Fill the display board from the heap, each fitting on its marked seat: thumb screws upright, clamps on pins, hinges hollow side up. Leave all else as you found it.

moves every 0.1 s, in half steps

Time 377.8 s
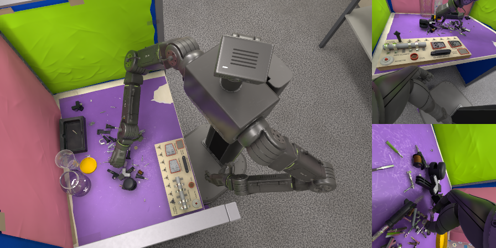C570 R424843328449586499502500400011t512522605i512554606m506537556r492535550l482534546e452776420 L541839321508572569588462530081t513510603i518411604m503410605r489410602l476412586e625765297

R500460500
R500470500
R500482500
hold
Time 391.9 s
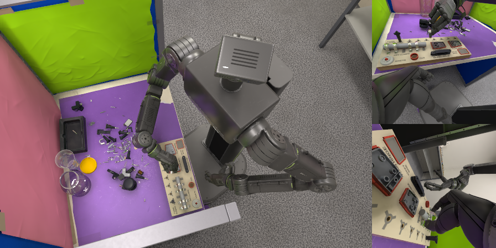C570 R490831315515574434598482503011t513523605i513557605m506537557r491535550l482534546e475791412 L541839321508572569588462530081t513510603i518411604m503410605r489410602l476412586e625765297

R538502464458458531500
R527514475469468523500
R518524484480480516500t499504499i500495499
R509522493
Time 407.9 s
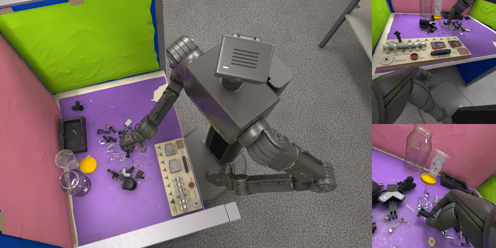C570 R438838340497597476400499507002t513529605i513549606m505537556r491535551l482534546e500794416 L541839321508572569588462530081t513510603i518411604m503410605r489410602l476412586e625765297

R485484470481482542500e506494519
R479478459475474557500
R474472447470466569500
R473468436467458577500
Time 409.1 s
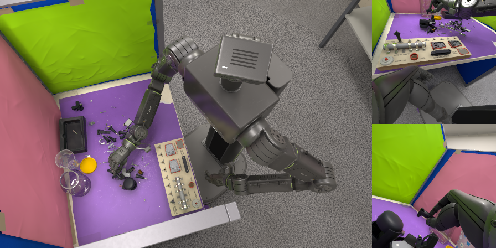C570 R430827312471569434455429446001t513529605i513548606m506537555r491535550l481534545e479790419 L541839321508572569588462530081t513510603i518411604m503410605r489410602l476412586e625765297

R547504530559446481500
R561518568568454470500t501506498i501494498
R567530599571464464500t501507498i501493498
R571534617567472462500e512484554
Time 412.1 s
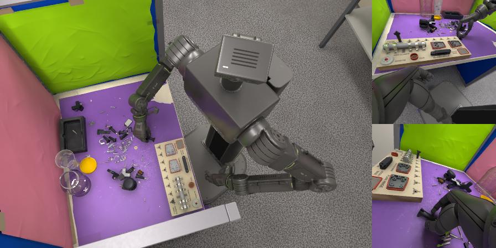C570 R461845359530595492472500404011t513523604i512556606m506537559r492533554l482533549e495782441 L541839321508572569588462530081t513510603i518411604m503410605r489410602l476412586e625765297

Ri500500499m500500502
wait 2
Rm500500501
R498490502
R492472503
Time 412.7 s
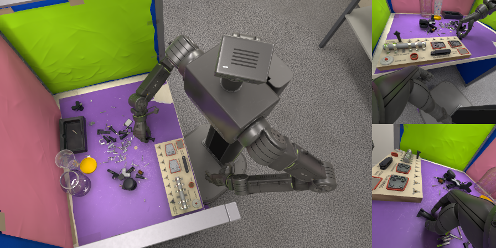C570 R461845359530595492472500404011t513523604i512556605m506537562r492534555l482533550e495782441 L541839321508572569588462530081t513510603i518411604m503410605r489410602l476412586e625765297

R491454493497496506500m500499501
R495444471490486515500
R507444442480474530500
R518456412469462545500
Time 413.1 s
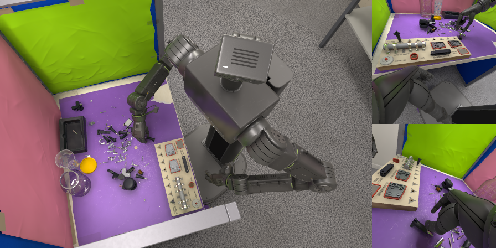C570 R460837354522597488480493402010t513523604i512556605m506536563r492534555l482533550e494781442 L541839321508572568588462530081t513510603i518411604m503410605r489410602l476412586e625765297

R529468391461454556500e493520471
R534476381456450563500
R534482383454450567500
R533484389452450569500
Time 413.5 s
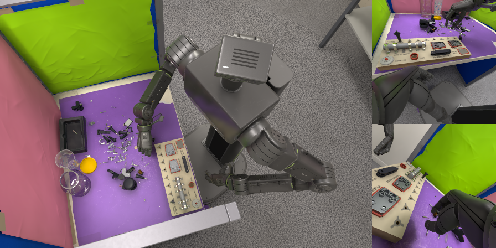C570 R464833336496595469512470406010t513523604i512556605m506536563r492534555l482533550e493784437 L541839321508572569588462530081t513510603i518411604m503410605r489410602l476412586e625765297

R530486399451452573500
R527488411451456575500e444504479
R523490428453464575500e431496488
R518494454458474570500e438490497
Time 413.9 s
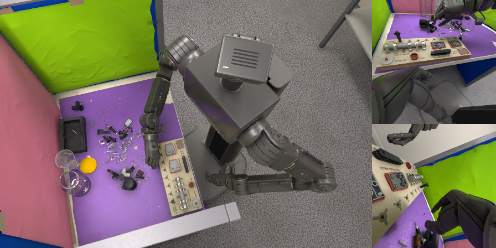C570 R468830321472577442547459422010t513523604i512556605m506536563r492534555l482533550e486786433 L541839321508572569588462530081t513510603i518411604m503410605r489410602l476412586e625765297

R511500475464484566500e496502496
R505502509468500563500
R501504546473520561500
R498508588484544548500
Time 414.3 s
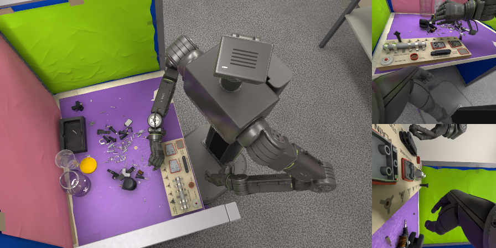C570 R468830322451553431560464429010t513523604i512556605m506536563r492534555l482533550e494787432 L541839321508572569588462530081t513510603i518411604m503410605r489410602l476412586e625765297

R494512622501566528500
R492516632518578504500
R495520626528584483500
R495518608534582468500e538448555
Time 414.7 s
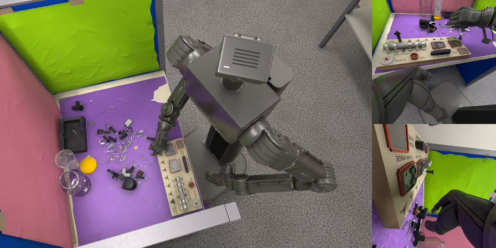C570 R466832341428556459529471409010t513523604i512556605m506536563r492534555l482533550e524781435 L541839321508572569588462530081t513510603i518411604m503410605r489410602l476412586e625765297

R497516590537578458500e470464563
R502514573536570454500e441482554
R507516557536562454500e451496526
R511514544531550459500e469508504
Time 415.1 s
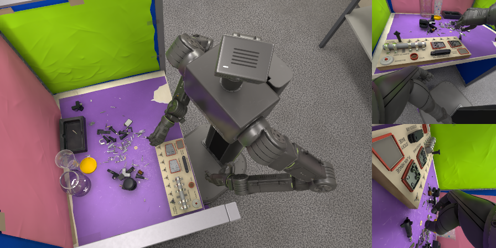C570 R466835353435576498488487402011t513523604i512556605m506536563r492534555l482533550e520777443 L541839321508572568588462530081t513510603i518411604m503410605r489410602l476412586e625765297

R510512531526540465500e485512492
R508508521519528474500
hold
hold
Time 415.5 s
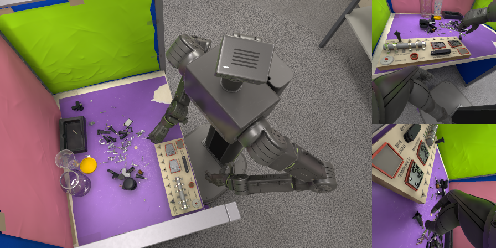C570 R468836357447583514473499404011t513523604i512556605m506536563r492534555l482533550e518778442 L541839321508572569588462530081t513510603i518411604m503410605r489410602l476412586e625765297

hold
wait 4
R498500500
R496500500
hold
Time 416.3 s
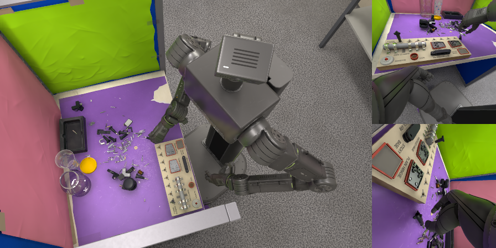C570 R468836357447584515472500404011t513523604i512556605m506536563r492534555l482533550e518778441 L541839321508572569588462530081t513510603i518411604m503410605r489410602l476412586e625765297

hold
hold
R498502500
R485510504500500496500
R473522507499502494500
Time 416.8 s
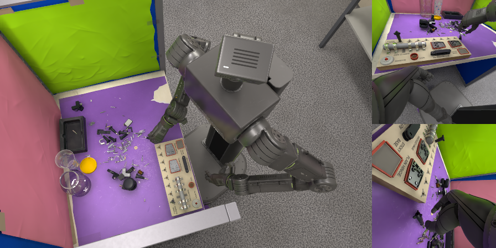C570 R467837357448584515472500404011t513523604i512556605m506536563r492534555l482533550e517779441 L541839321508572569588462530081t513510603i518411604m503410605r489410602l476412586e625765297

R467534510499502494500
R467544510499500494500
R475544507
R485540504
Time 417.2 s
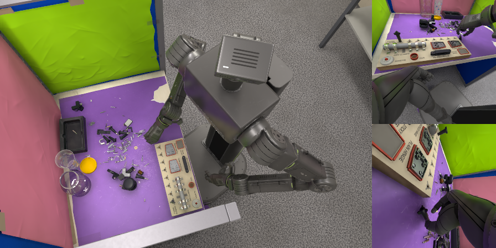C570 R463843359450586515472500404011t513523604i512556605m506536563r492534555l482533550e513780441 L541839321508572568588462530081t513510603i518411604m503410605r489410602l476412586e625765297

R494528503500500498500
hold
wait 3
Rt500502500i500498500m499500499
Rt501504499i501496499m500500498r500500498l500500498
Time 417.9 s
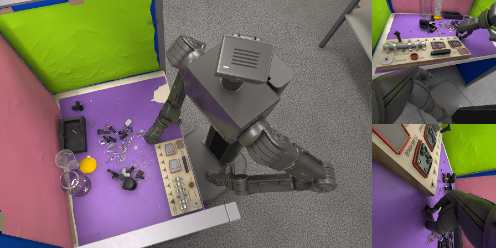C570 R462846359451586515472500404010t512523604i512556605m505536562r492534555l482533550e512781440 L541839321508572569588462530081t513510603i518411604m503410605r489410602l476412586e625765297

Rt501505499i501495499m500500497
Rt501505499i501495499m500500497r500500497
Rm500500497l501500498
Rt500503500i500497500m500500497r500500498
Rr500500498l501500498
Rt500503500i500497500m500500497r500500498l500500498
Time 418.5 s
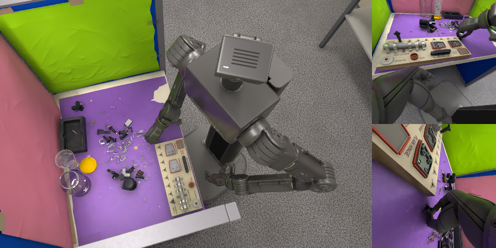C570 R462846359451586515472500404002t513529603i513551604m506536557r492534552l482533547e512781440 L541839321508572569588462530081t513510603i518411604m503410605r489410602l476412586e625765297

R498500500t500504499i500496499r500501498
Rm500501498l500501499
R498496500i501495499l500501499
R500490500t500501500i500498500r500501499
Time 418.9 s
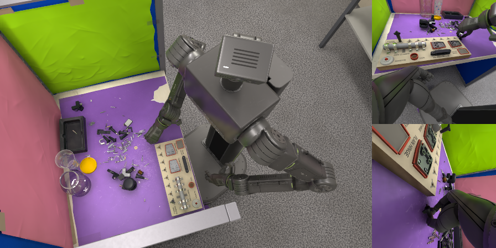C570 R462846359451586515472501404001t513529603i513550605m506537555r492534550l482534545e512781440 L541839321508572569588462530081t513510603i518411604m503410605r489410602l476412586e625765297

R500480500m500500501r500501500
R500470500t500502500l500500501
R498464500t500503500i500497499m500500502r500500501
R498462500
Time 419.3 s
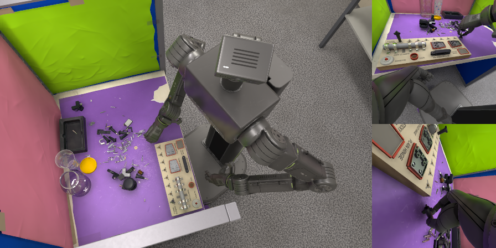C570 R462842359451586515472500404002t513529604i513550605m506537556r492535550l482534545e512780442 L541839321508572569588462530081t513510603i518411604m503410605r489410602l476412586e625765297

R498472502
R500482500t501504499
Ri501497499
R500498500
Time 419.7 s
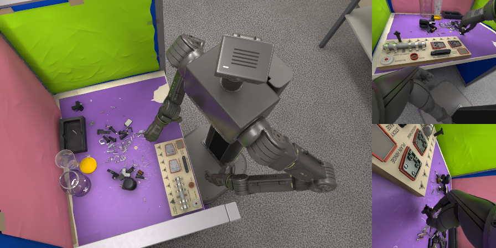C570 R462838359451586515472500404002t513529604i513550605m506537557r492535550l482534546e511779443 L541839321508572569588462530081t513510603i518411604m503410605r489410602l476412586e625765297

hold
hold
R514496488486500496500
R532490471472500495500
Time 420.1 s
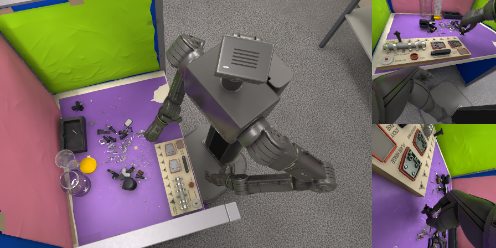C570 R462838359451586514472499404002t513529604i514550605m506537557r492535550l482534546e511779443 L541839321508572569588462530081t513510603i518411604m503410605r489410602l476412586e625765297

R552484452455498489500
R568480436442496483500
R580476419428492475500
R586472405421486467500
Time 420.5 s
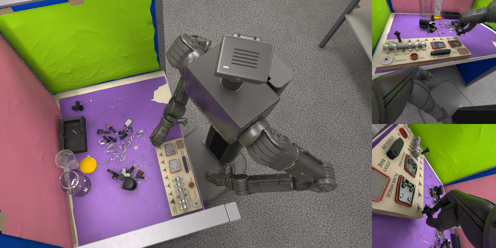C570 R472836349458590489473476407002t513529604i514550605m506537557r492535550l482534546e519778442 L541839321508572569588462530081t513510603i518411604m503410605r489410602l476412586e625765297

R585470393421478456500
R576468386424470447500t500504499i500495499
R562466382435462436500t500505499
R548468381446452429500t500506498i500494498m500500499r500500499l501500499
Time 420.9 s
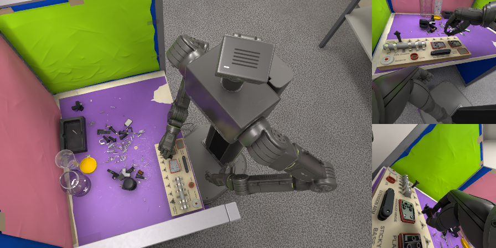C570 R485831330484585449474447419001t513529604i513550605m506537557r492535550l482534546e513781439 L541839321508572568588462530081t513510603i518411604m503410605r489410602l476412586e625765297

R532472385464442425500t501506498
R517478391483436423500i501494498
R501486405502434430500t501506498m500500499l500500499
R488494418517434438500
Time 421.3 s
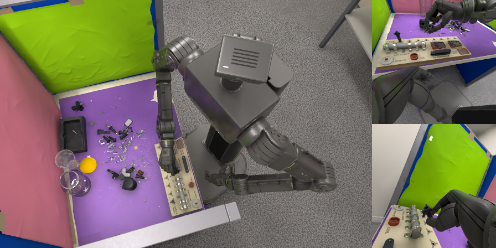C570 R493826311534572439477443421001t513530604i513549605m506537556r492535549l482534545e473786426 L541839321508572568588462530081t513510603i518411604m503410605r489410602l476412586e625765297

R476500427531436445500e254392300
R470504430542434451500e297364271
R466510434553434458500
R463514437563434465500
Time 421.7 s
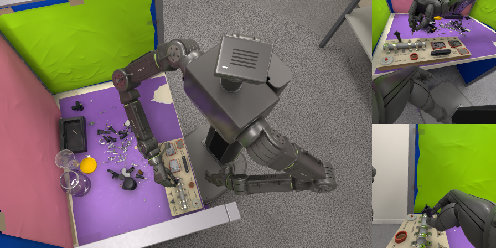C570 R493826300571563468493461408001t513530604i513550605m506537555r492535549l482534544e440770394 L541839321508572568588462530081t513510603i518411604m503410605r489410602l476412586e625765297

R460516443565440475500
R464518449562448485500
R472522461551458494500e544454352
R483530474536472498500e551500409
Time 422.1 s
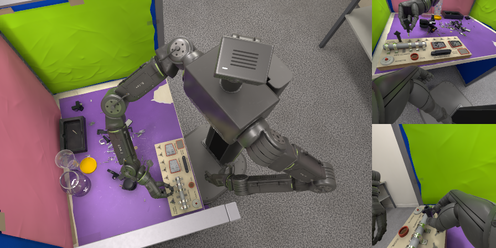C570 R489829293582556510518491402001t513530604i513550605m506537555r492535549l482534544e439755361 L541839321508572569588462530081t513510603i518411604m503410605r489410602l476412586e625765297

R491530487522484501500e542522453
R496522496
R498512500
Rt500504499i500496499
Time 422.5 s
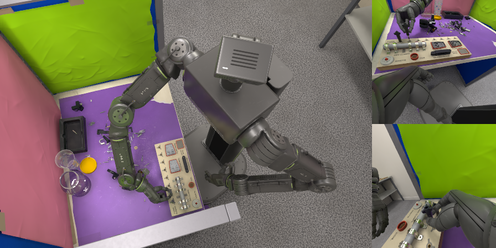C570 R488833292581555522525501403001t513530604i513550605m506537555r492535549l482534544e444757356 L541839321508572569588462530081t513510603i518411604m503410605r489410602l476412586e625765297

Rm500500501l500500501
Rr500500501
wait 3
R502498504
hold
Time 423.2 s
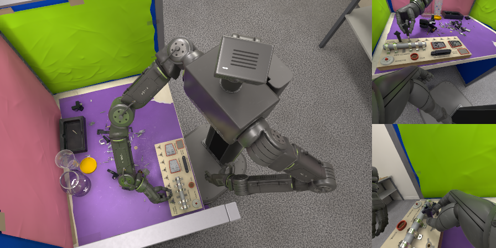C570 R488833292581555522525501403001t513530604i513550605m506537556r492535550l482534545e444757356 L541839321508572569588462530081t513510603i518411604m503410605r489410602l476412586e625765297

hold
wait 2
R502502504498498500500
R502504504496498500500
R502506504e507516507
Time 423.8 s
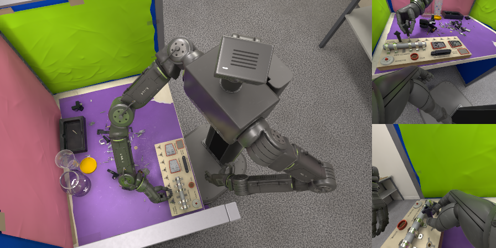C570 R488833292581555522526500403001t513530604i513550605m506537556r492535550l482534545e444758356 L541839321508572569588462530081t513510603i518411604m503410605r489410602l476412586e625765297

R500506502e507518509
R500506502e507518509
R502506504e505516507
R500504502e505514507
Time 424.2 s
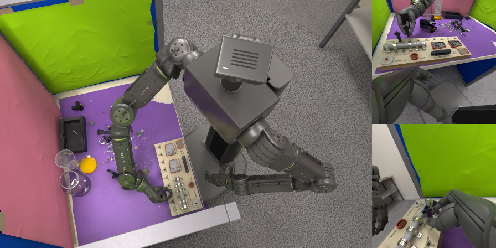C570 R488834292581555521526499403001t513530604i513550605m506537556r492535550l482534545e445760357 L541839321508572569588462530081t513510603i518411604m503410605r489410602l476412586e625765297

R502506502
R500506502
R502508502
R500510502
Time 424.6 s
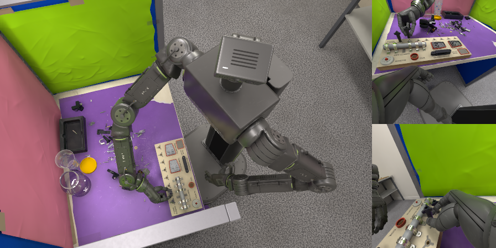C570 R488835292581555521526499403001t513530604i513550605m506537556r492535550l482534545e446762358 L541839321508572569588462530081t513510603i518411604m503410605r489410602l476412586e625765297

R500512502
R500512502
R500512502
R500510502
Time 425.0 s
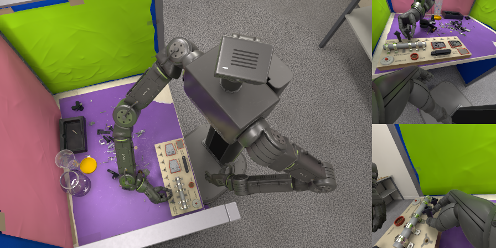C570 R488837292581555521526499403001t513530604i513550605m506537556r492535550l482534545e448763357 L541839321508572569588462530081t513510603i518411604m503410605r489410602l476412586e625765297

R502510502
R502508502
hold
hold
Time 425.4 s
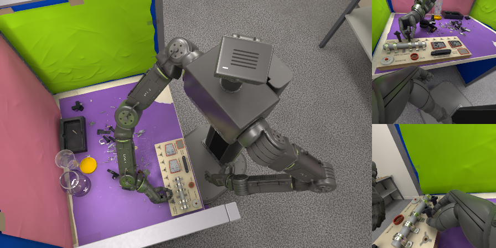C570 R488839292581555521526499403001t513530604i513550605m506537556r492535550l482534545e449765357 L541839321508572569588462530081t513510603i518411604m503410605r489410602l476412586e625765297

hold
hold
Rt500502500i500498500
Rt501500500i500499500
Rt500499500i500501500
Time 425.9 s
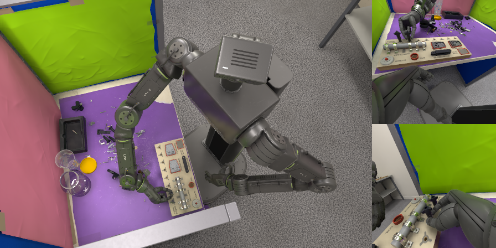C570 R488839292581555521526499403002t513529604i513550606m506537556r492535550l482534545e449765357 L541839321508572569588462530081t513510603i518411604m503410605r489410602l476412586e625765297

Rt500498500i500502500
Rt500498500i500503500
Rt500497500i500503500
Rt500494500i500505500m500500502r500500502l500500501
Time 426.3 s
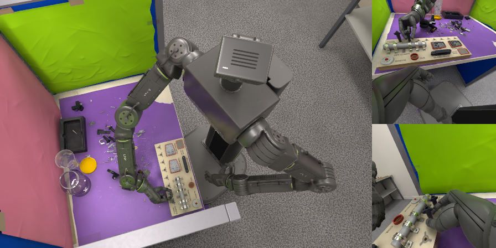C570 R488839292581555521526499403006t513527604i513553605m506537556r492535550l482534545e449765357 L541839321508572569588462530081t513510603i518411604m503410605r489410602l476412586e625765297

Rm500499503l500500502
Rt500496500m500499504r500500503l500500502
Rt500498500
Rm499500503l500500501
Rt500499500r500500502l500500501
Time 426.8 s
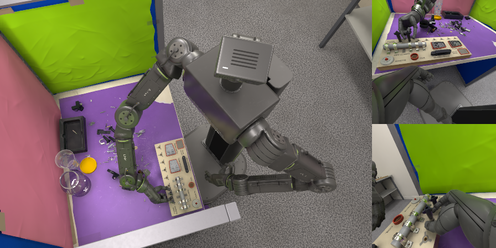C570 R488839292581555521526499403013t513522604i513557606m505536561r492535554l482534548e449765357 L541839321508572569588462530081t513510603i518411604m503410605r489410602l476412586e625765297

Rr500499502l501499503
Rm500500501
Rl500500501
Rl500500501
hold
Rl500499500
R494490501
R482474498
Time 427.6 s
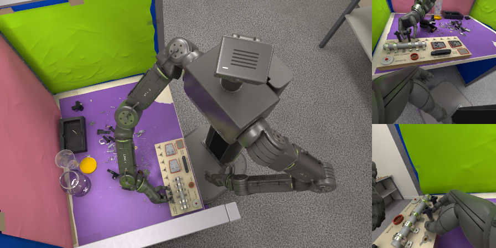C570 R487838292581555521526499403013t513521604i513557606m505536562r492534555l482532550e449765357 L541839321508572569588462530081t513510603i518411604m503410605r489410602l476412586e625765297

R473450503494504499500
R470426517482514498500
R473412541466526498500
R475408572448540498500
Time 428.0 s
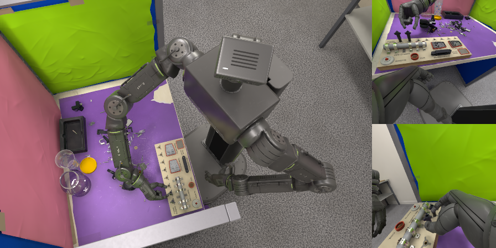C570 R483829294582556509518490402013t513521604i513557606m505536562r492534555l482532550e440759364 L541839321508572569588462530081t513510603i518411604m503410605r489410602l476412586e625765297

R479416592440548497500
R480432602438550497500
R480452600444546499500
R481472590452540500500
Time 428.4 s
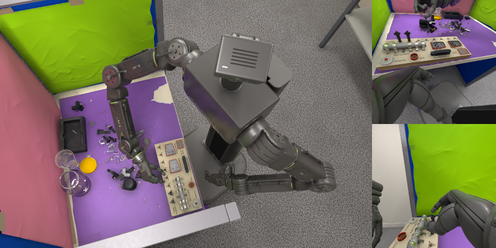C570 R480818308580552471494459409013t513521604i513557606m505536562r492534555l482532550e435764397 L541839321508572569588462530081t513510603i518411604m503410605r489410602l476412586e625764297

R486486569464530500500
R491494543
hold
hold
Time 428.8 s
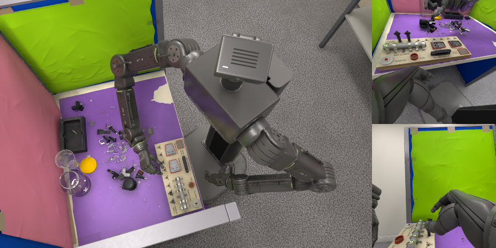C570 R479817314576548457485449416013t513521604i513557606m505536562r492534555l482532550e441768411 L541839321508572569588462530081t513510603i518411604m503410605r489410602l476412586e625765297

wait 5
R502500500
hold
hold
R500498498500502500500
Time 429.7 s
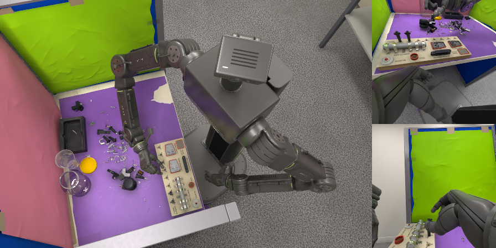C570 R479817314577548457485448416013t513521604i513557606m505536562r492534555l482532550e441768412 L541839321508572569588462530081t513510603i518411604m503410605r489410602l476412586e625765297

R493496489498508504500
R477492471495518507500
R453488452494534513500
R425484435496550518500
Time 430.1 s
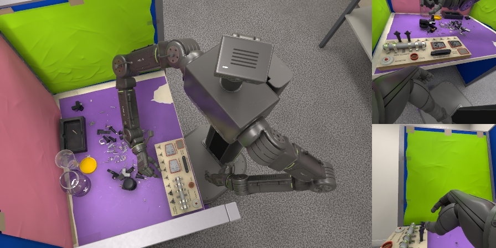C570 R474816309570550448478446419013t513521604i513557606m505536562r492534555l482532550e442769412 L541839321508572569588462530081t513510603i518411604m503410605r489410602l476412586e625765297

R396486429501564522500e533532512
R368492438511572523500e543538515
R348502460523576523500e552542520
R339516495536574518500e563546528
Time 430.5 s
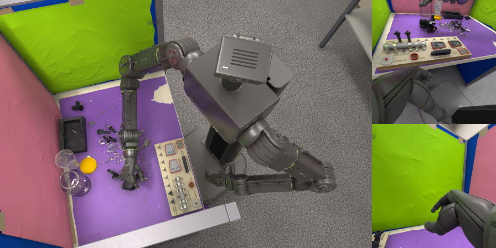C570 R454815298541560431456446428013t513521604i513557606m505536562r492534555l482532550e448774414 L541839321508572569588462530081t513510603i518411604m503410605r489410602l476412586e625765297

R341530536547568512500e572546535
R358544576556554503500e582546540
R384550611559538495500e587542545
R415552639556522486500e591538547
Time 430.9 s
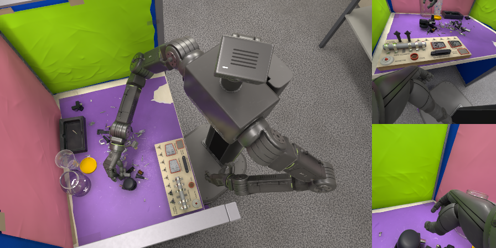C570 R431822309521579442437465431013t513521604i513557606m505536562r492534555l482532550e458781419 L541839321508572569588462530081t513510603i518411604m503410605r489410602l476412586e625765297

R448544655550506482500e589530549
R475534658541494479500e585522546
R494520652529484479500e575514543
R506508638518480482500e566508538
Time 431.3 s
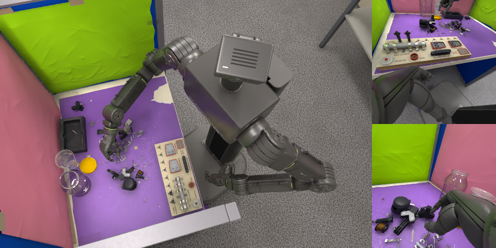C570 R427827333531586460436487424013t513521604i513557606m505536562r492534555l482532550e471784426 L541839321508572569588462530081t513510603i518411604m503410605r489410602l476412586e625765297

R512500616512480487500e553504532
R514496588507482491500e539502525
R511496558
hold
